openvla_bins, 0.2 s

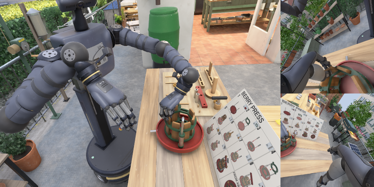R -69 70 521, 10 80 59, 81 28 -51, 96, tips 15 -12 123, 21 106 124, 4 106 125, -13 107 122, -28 104 102. L 136 111 782, 11 87 47, 94 -24 24, 5, tips 15 -36 125, 25 -55 126, 6 -58 125, -10 -43 56, -22 -41 51. Base. Camera 745, -10 -80 -59

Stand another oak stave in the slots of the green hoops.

128 128 128 128 128 128 255 128 128 128 128 128 128 128 128 128 128 128 128 128 128 128 129 132 130 128 128 128 0 128 128 128 128 128 128 128 128 128 128 128 128 128 128 128 128 128 128
